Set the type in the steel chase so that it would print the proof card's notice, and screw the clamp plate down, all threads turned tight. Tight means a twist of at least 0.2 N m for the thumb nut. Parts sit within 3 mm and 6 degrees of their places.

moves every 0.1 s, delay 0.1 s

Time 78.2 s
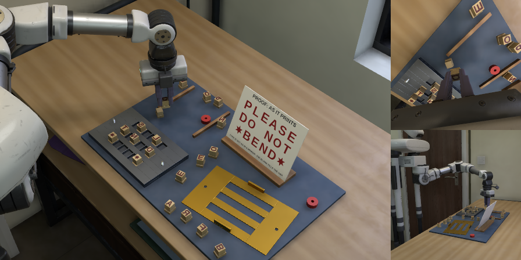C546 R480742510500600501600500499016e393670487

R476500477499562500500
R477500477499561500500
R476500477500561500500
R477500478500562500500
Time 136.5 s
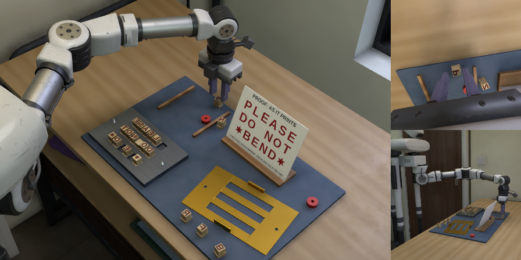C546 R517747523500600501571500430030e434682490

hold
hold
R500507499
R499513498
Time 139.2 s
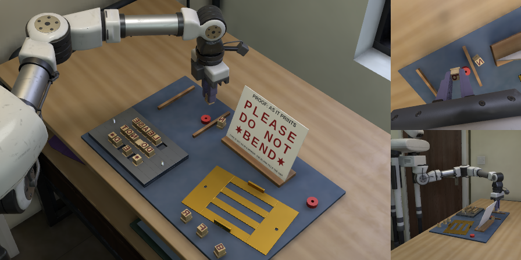C546 R507742512501600501533501406016e416677491

R461501455499551501500
R461500456499551501500
R462500457499550501500
R463500459499547500500e462503493
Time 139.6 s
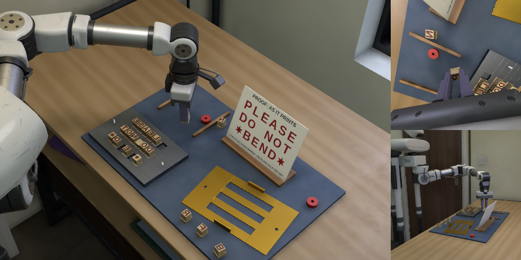C546 R492742494500600501465501406016e400676490

R471500467499537500500e471504494
R480502477499526500500e481506496
R491508489500514500500
R497515496500505500500
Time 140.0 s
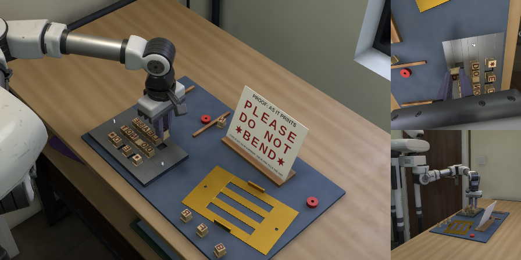C546 R482742483500600501429501430016e391677488

R500515499
R500510500
hold
hold
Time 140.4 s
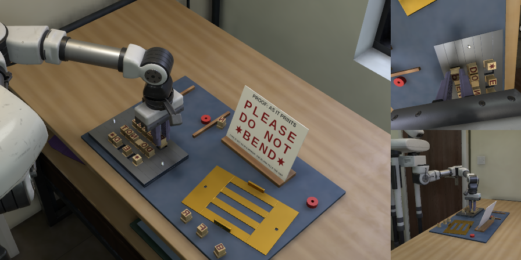C546 R481747482500600501426500433016e391680488

hold
R500502500
R500504500
R500505500
R500505500
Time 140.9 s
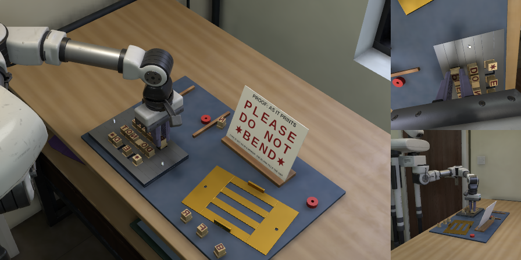C546 R481748482500600501426501433016e391681488

R500504500
hold
hold
hold
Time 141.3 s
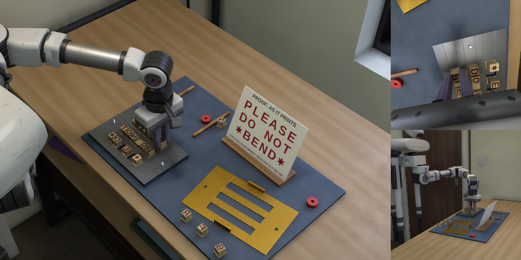C546 R481750482500600501426501433016e391681488

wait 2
R500502500
R500504500500500500514
R500504500
hold
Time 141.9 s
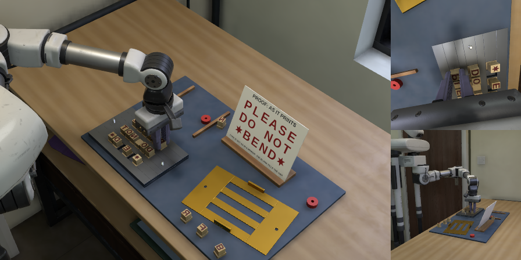C546 R481751482500600501426501433018e391681488

hold
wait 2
R500488500
R501477498
R504479490500501500500
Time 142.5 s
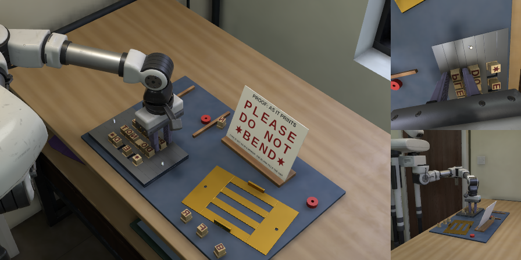C546 R481750482500600501426500433030e391681488

R509492479500502500500
R518500461500504500500
R525501446500505500500
R529500436500505500500
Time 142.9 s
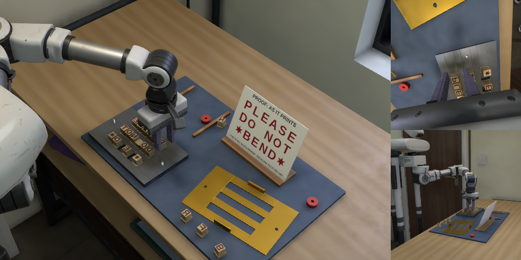C546 R484745474500600501424501435030e395678489

R530500435500505500500
R530500434499506500500
R530500434499506500500
R530500434500506500500
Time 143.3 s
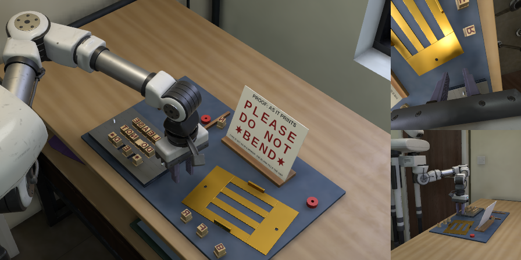C546 R496745449500600501419501441030e417677491

R530500435500505500500
R529500436500505500500
R528500439499505499500e564506477
R522503451499505499500
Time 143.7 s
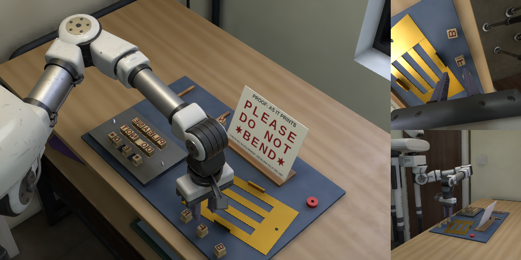C546 R509745419500600501415501448030e451676483

R515506467
R507507484
R503506494
R501504500
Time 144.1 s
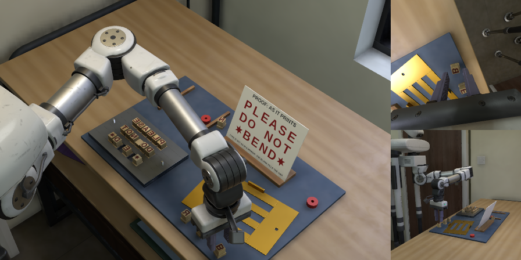C546 R515746407501600500413501451030e460678479

R500502501500501500500
hold
hold
hold
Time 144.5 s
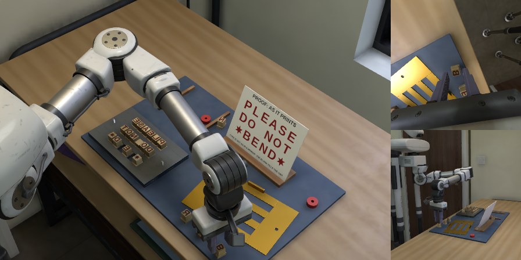C546 R515747407501600500413501452030e460679479

R500507501500499500500
R499513501500498500500
R499514500
R500509500
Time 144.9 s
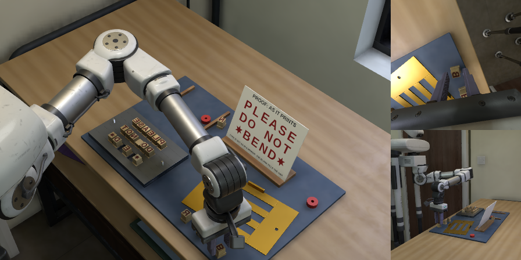C546 R515751407501600500413501450030e461681479

R500505500
R500502500
hold
R500500500500500500470
hold
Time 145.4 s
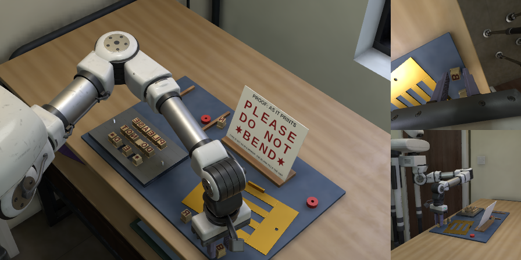C546 R515753407501600500413501450030e461681479

R500500500
hold
hold
hold
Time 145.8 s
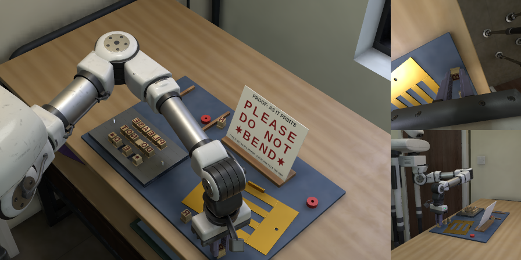C546 R515753407501600500413501450016e461681479

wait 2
R500490500
R499480501500499500500
R496474506500492500500
R491476512500482500500
R483484523500467500500
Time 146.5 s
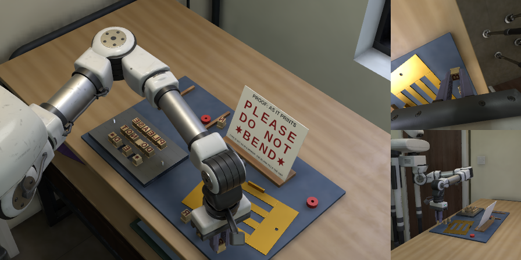C546 R514745409501600500417501444016e457677480

R476493531500455500500
R471499536500447501500
R470501537500445501500
R470501538500444501500
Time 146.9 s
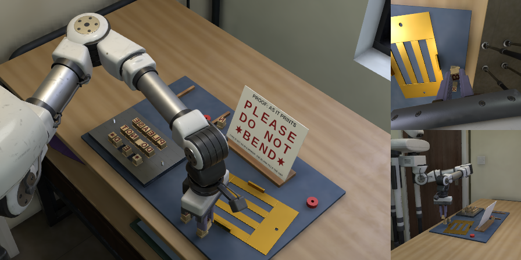C546 R506742419501600500456501410016e444673485

R471500538500444500500e446495509
R471500538500444500500
R471500537500444500500
R470500537500444501500
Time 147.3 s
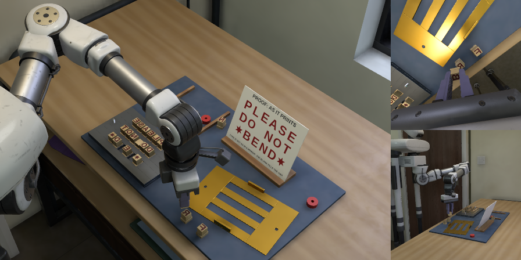C546 R492742436501600500540500409016e417670490

R470500537500444501500
R470500538500444501500
R471500538500444500500e452494489
R471500538500444500500e454495487
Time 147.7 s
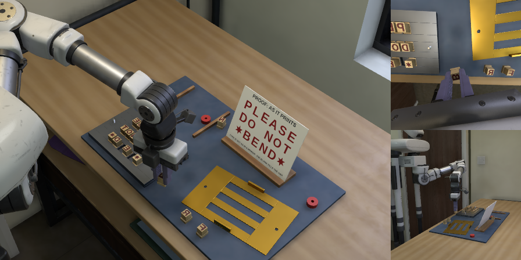C546 R480742451501600500593499463016e396666487

R470500537501445501500e457494486
R471500537500446501500e461492484
R473500535500448501500e465492484
R478501528500459500500
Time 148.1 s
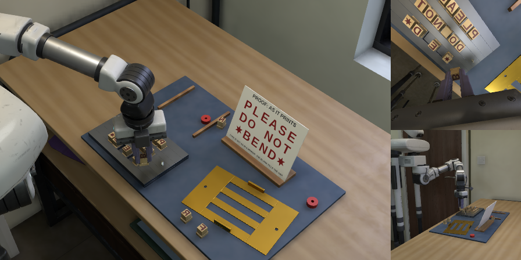C546 R469742466501600501593499537016e380664481

R485502519501472500500
R493508509501486500500
R498514503
R500514500
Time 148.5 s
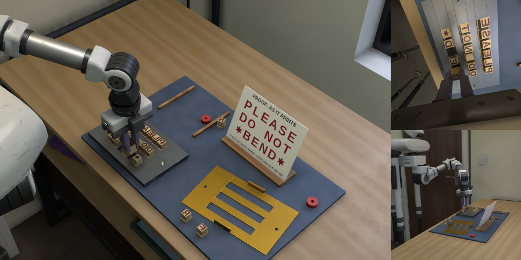C546 R463744473500600502574499567016e376664479

R500509500
R500504500500500500500
hold
hold
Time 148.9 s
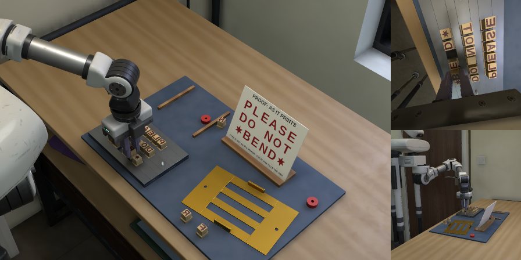C546 R463748473500600502574499567016e376665480

hold
R500501500
R500503500
R501505500
R501505500
